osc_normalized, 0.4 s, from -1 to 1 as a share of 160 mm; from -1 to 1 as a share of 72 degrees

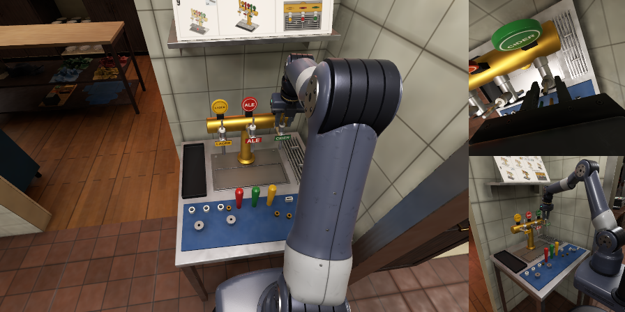R 600 -111 271, 18 -2 -98, -12 -99 0, 33. Base. Head -8 47. Camera 20 143 756, 67 -9 -74, -13 -99 0

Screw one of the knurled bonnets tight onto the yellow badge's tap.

[-0.141, 0.041, 0.005, -0.001, 0.001, 0.004, 0.19, 0.000, 0.000, 0.000, 0.000, 0.000]
